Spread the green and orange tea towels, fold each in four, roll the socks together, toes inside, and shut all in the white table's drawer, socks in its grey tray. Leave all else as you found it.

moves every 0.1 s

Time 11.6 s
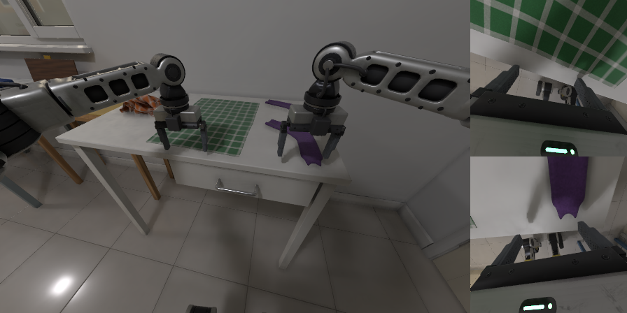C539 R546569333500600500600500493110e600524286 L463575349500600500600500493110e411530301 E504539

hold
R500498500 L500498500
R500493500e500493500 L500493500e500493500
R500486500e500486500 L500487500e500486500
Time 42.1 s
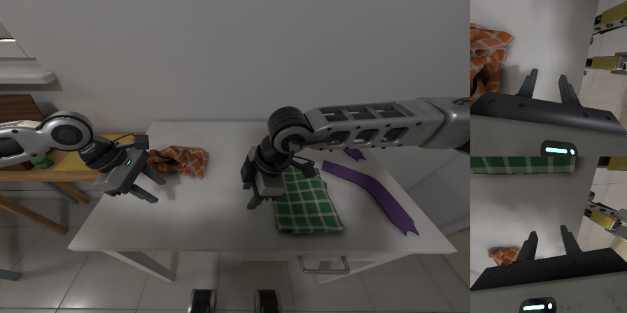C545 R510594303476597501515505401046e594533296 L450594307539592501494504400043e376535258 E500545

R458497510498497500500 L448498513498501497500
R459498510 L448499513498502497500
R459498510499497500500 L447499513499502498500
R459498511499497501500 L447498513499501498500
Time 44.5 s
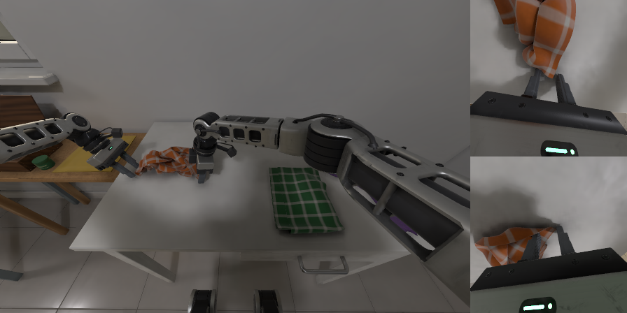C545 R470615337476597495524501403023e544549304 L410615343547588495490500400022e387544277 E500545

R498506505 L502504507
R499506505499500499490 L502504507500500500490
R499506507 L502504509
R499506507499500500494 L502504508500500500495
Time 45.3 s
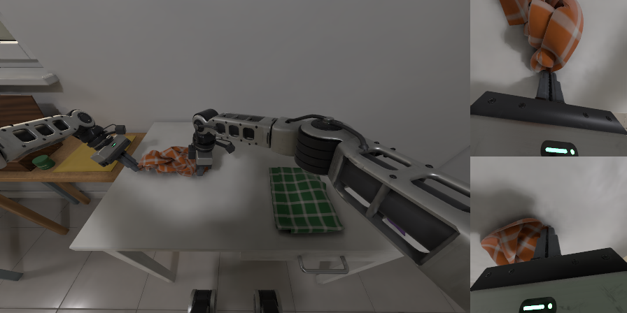C545 R468615341476597495524501403002e540549303 L410615346546588494490499400003e390545281 E500545

hold
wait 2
R501483501 L502482504
R501460502 L502460505
R500445501 L500446501501500500500
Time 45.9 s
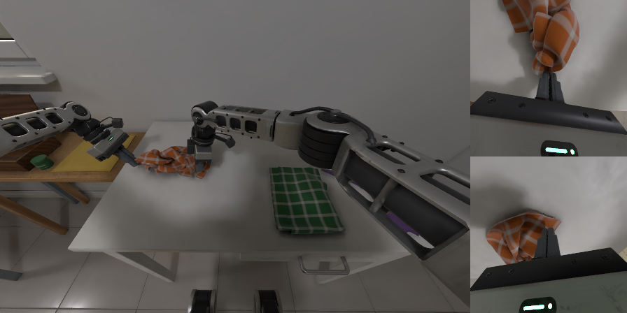C545 R469607340476597495523500403000e542544304 L411607347546588495490499400003e389542279 E500545

R500457499 L500457499501500500500e493480494
R500481500 L500481500
hold
hold
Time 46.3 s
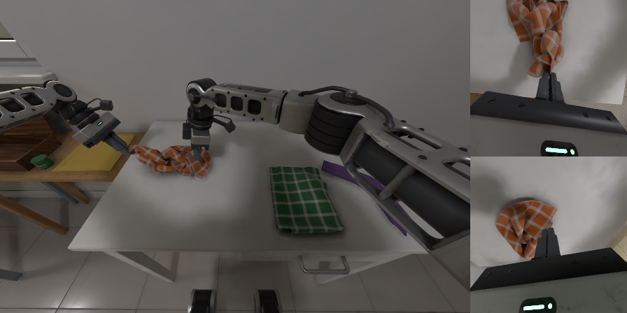C545 R469596340476597495523500403000e543538305 L411595347546589496491500400003e387536277 E500545

hold
R500500500 L500500500
hold
R501503499500500500524
R504510497500501500500
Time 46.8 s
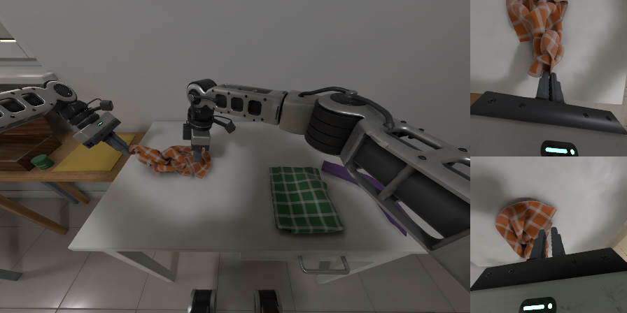C545 R469597340476597495523500403024e543539305 L411595347546588496490500400003e387536278 E500545

R507516496500502500533
R507518495500503500500
R504521495500502500505
R500525497
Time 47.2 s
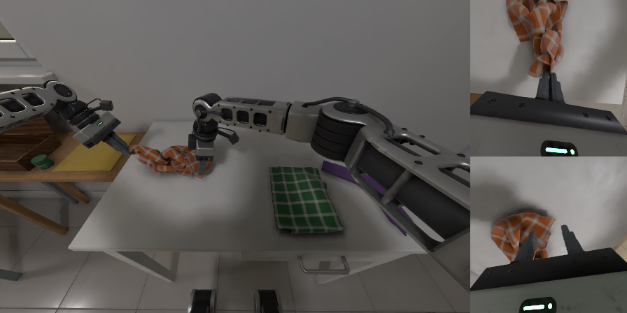C545 R472605338476597496520501402050e547543305 L411595347546588496490500400003e387536278 E500545

R496526498
R495523498
R496518499
R497513499
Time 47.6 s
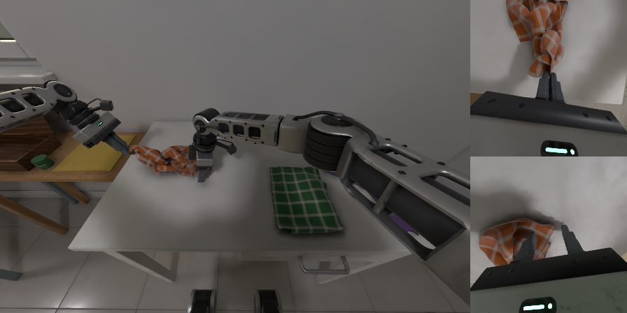C545 R470614338476597496520500402050e544548304 L411595347546588496490500400003e387536278 E500545

R498509501500500500488
R498505504
R498505506499500500476
R499505506
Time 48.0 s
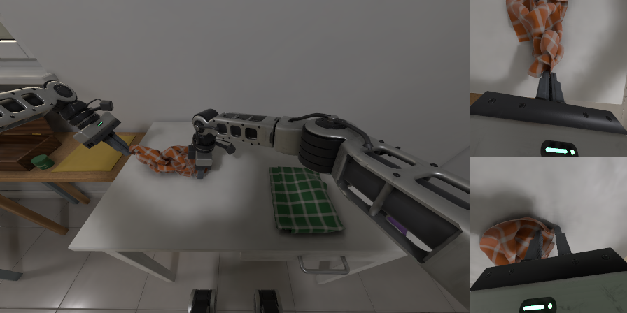C545 R469615340476597496520501402025e542549303 L411595347546588496490500400003e387536278 E500545

R499505506499500500490
R499505508499501499490
R500505507499500499493
R500505507500500500493
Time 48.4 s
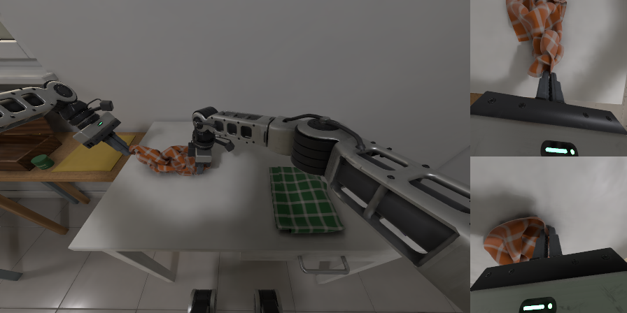C545 R468615343476597495520500402005e538549303 L411595347546588496490500400003e387536278 E500545

R500505505500500500495
hold
hold
hold
R501494501 L500497501
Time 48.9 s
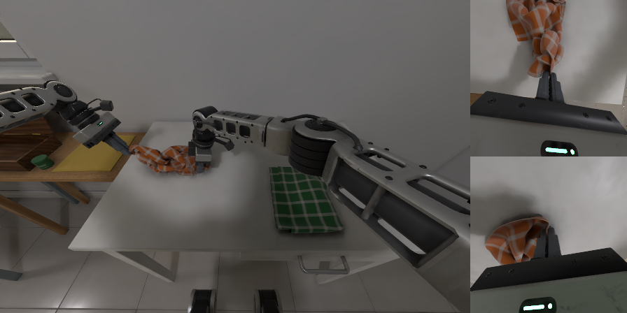C545 R468615343476597495520500402002e537549302 L411595347546588496490500400003e387536278 E500545

R501483501 L500494501
R500472501 L500489500
R501465501 L501484500
R503457503 L502478501
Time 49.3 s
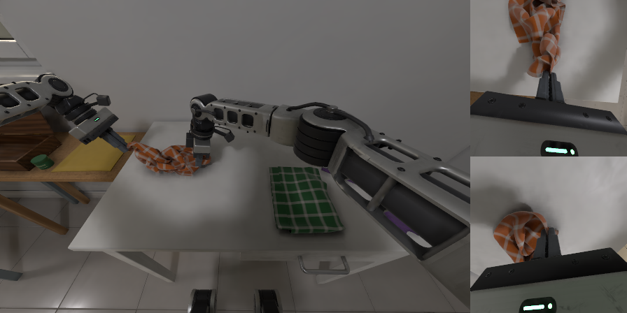C545 R468604344476597495520500402002e539543304 L411591347546588496491500400003e387535277 E500545

R505450504 L502472502
R508447506503501499500 L503467505503499502500
R510448508506502498500 L504465507506499504500
R514450512509503497500 L505463509510498506500e496482494
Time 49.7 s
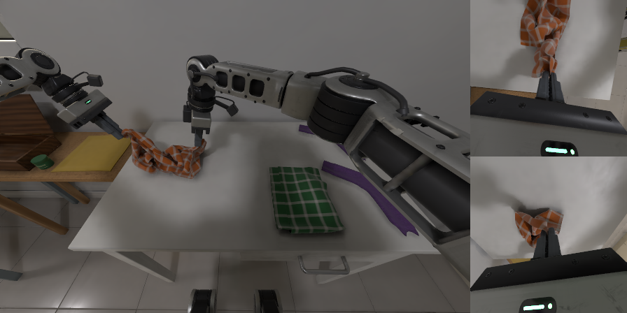C545 R472582346477597500519504402002e543531305 L413577349544590500491504400003e386530277 E500545

R517453514512503496500 L506463512513497508500
R518458515515504495500 L507464513515496509500
R518462515516504495500 L507466514515496509500
R518466515516504495500 L506468514515497509500
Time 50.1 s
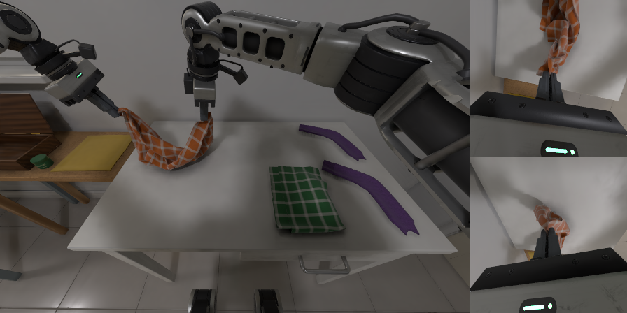C545 R479562353484596522514524404002e549518304 L415561354531593521495524403003e384523273 E500545

R519467515516505496500 L506469514516497509500
R519466515516505496500 L506468514517496509500
R518466514516504496500 L506468514516496509500
R518466514516504496500 L506468513516497510500e501487498
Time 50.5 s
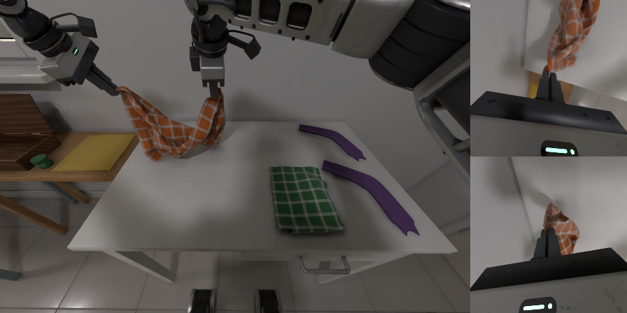C545 R487548359492589545510545411002e555509302 L418547360517588545495546411003e384519271 E500545

R518466515516504496500 L506468513516497510500
R518465514516504496500 L506467513517496509500
R517468513515503497500 L506470512515496508500
R510480508510502498500 L504480508509498505500
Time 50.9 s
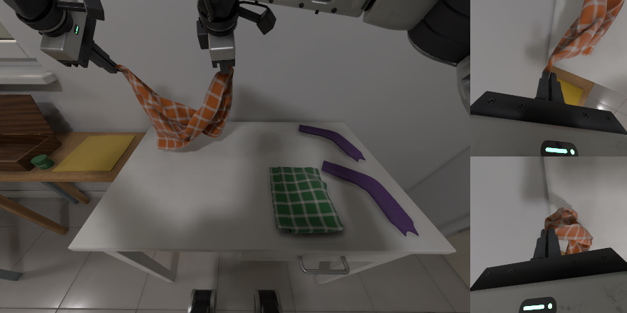C545 R495534365500576565508564424002e560501299 L420534366502576565491565424003e385515271 E500545

hold
R500500501 L499500501501500500500
hold
hold
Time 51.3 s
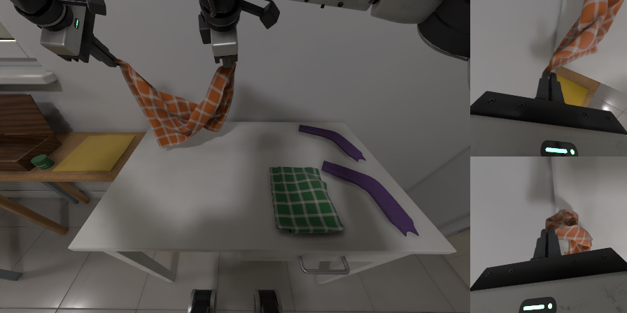C545 R496532366501574567508567426002e560501299 L421532367501574567491567426003e385514271 E500545

hold
hold
hold
hold
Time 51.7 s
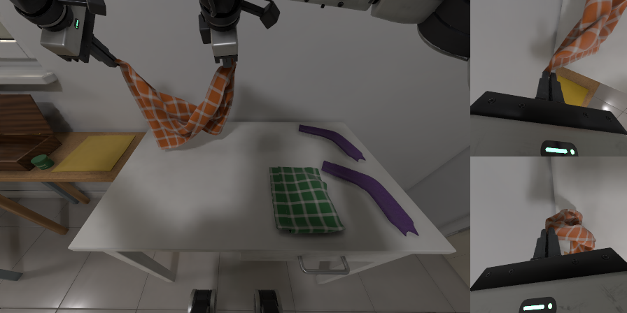C545 R496532366501574567508567426002e560501299 L421532367501574567491567426003e385515271 E500545

hold
hold
hold
hold
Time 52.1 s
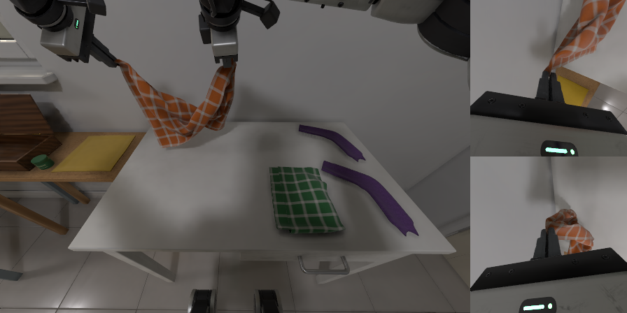C545 R496532366501574567508567426002e560501299 L421532367501574567491567426003e385515271 E500545

hold
hold
hold
hold
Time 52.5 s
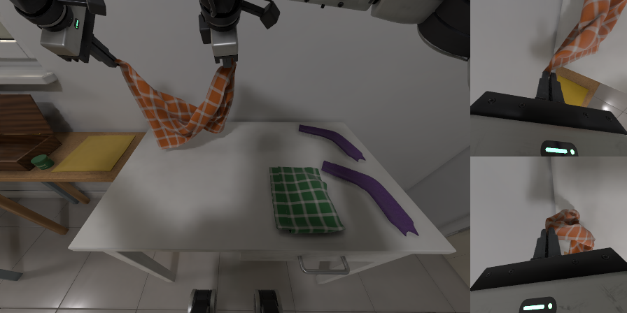C545 R496532366501574567508567426002e560501299 L421532367501574567491567426003e385515271 E500545

hold
hold
hold
hold
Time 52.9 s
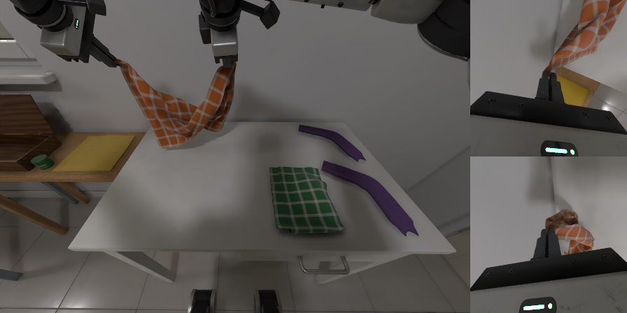C545 R496532366501574567508567426002e560501299 L421532367501574567491567426003e385515271 E500545

hold
hold
hold
hold
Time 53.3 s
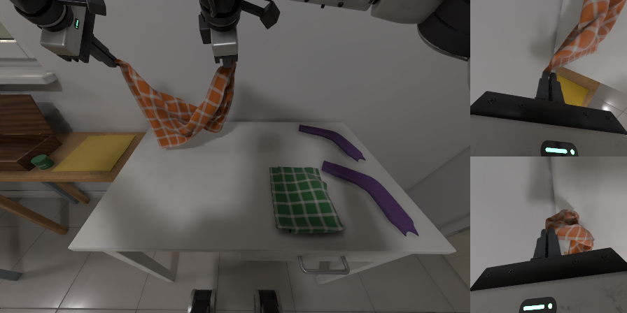C545 R496532366501574567508567426002e560501299 L421532367501574567491567426003e385515271 E500545

hold
hold
hold
hold
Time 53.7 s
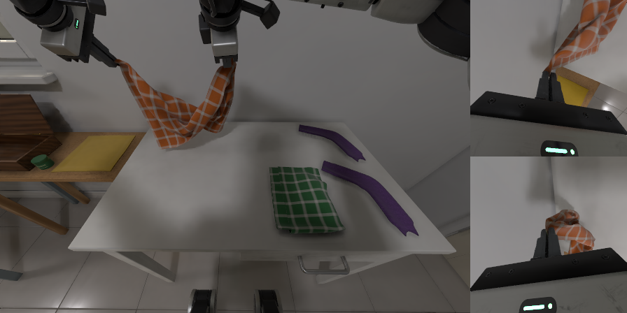C545 R496532366501574567508567426002e560501299 L421532367501574567491567426003e385515271 E500545

hold
hold
hold
hold
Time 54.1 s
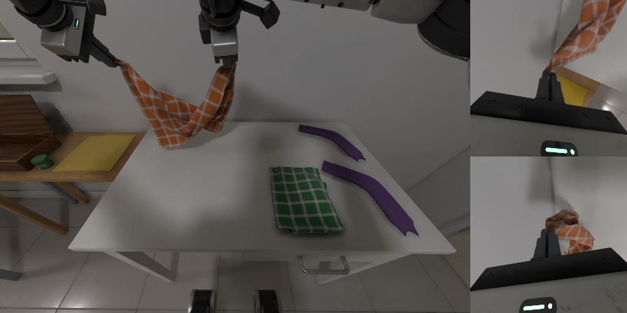C545 R496532366501574567508567426002e560501299 L421532367501574567491567426003e385515271 E500545

hold
hold
R509504500500501501500 L491504500
R518507500499501502500 L481508500499499499500
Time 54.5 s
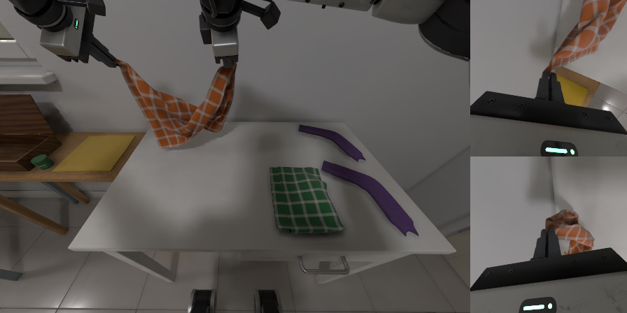C545 R497533366501574567508567426002e562501299 L419533367501574567491567426003e385515271 E500545

R522509500499501502500 L477509500499498498500
R522509499499502502500 L478508500499498498500
R522509500499502501500 L477508500499498499500
R522509500499502501500 L477509500499498499500
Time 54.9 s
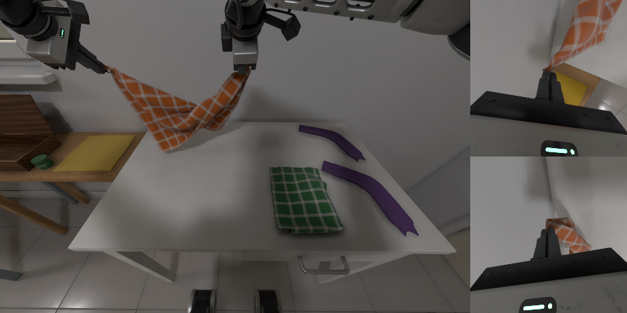C545 R506536366500575566504566425002e571503298 L411536367501575566494566425003e382518268 E500545

R522509500499502501500 L477509500499498498500
R522508500499502502500 L477508500499498498500e496502493
R522508500499502502500 L478508500499498499500
R521508500499502501500 L479508500500498499500
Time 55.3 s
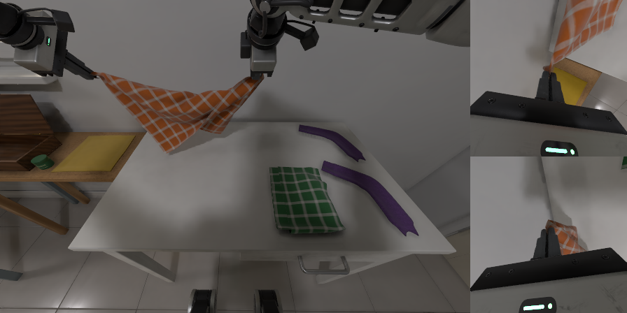C545 R516540366500576565500565424002e580505297 L399540367501576565498565424003e380520265 E500545

R513506500 L487506500500499499500
R504505497 L495505498
R500517486497500500500 L500517487497500500500
R500532474495500500500 L500532474495500500500
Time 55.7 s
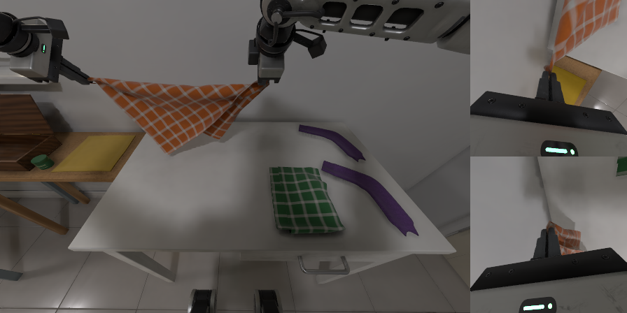C545 R520545363501578563499563422002e584507296 L396545364501577563499563423003e378522262 E500545

R500540468494500500500 L499540468494500500500
R499540467494500500500 L499540467494500500500
R499540468494500500500e507510500 L500540467494500500500
R500541467494500500500 L500541467494500500500
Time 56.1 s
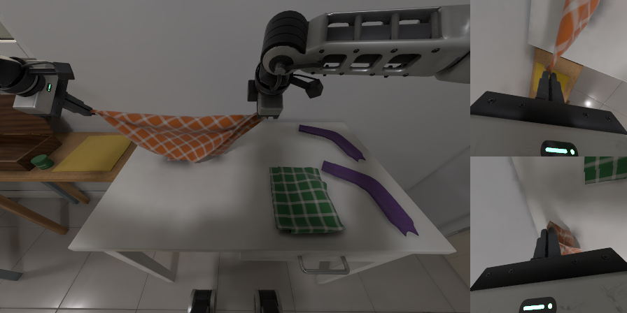C545 R519562349501583556500556417002e588512296 L396562350501583556499556417003e374528251 E500545

R500540466494501500500 L500540466494500500500
R500539466493501500500 L500539466494500500500
R500538465493500500500 L499537464493500500500
R500536463493500500500 L499536463493500500500
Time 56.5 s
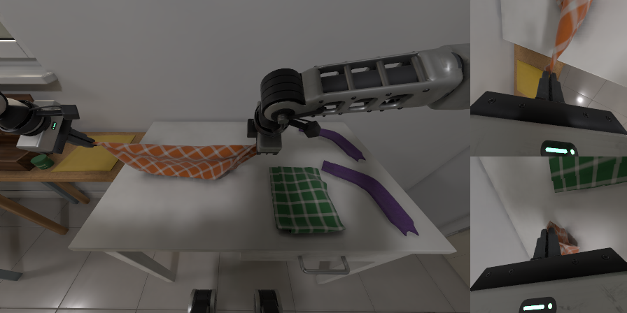C545 R519579334501588548499548413002e589519297 L396579335500587549499549413003e371532240 E500545

R499535461493500500500 L500535461493500500500
R499534460493500500500e497513504 L500534460493500500500
R499532459493500500500 L500532459493500500500e501506473
R500531458493500500500 L499531459493500500500e502507473
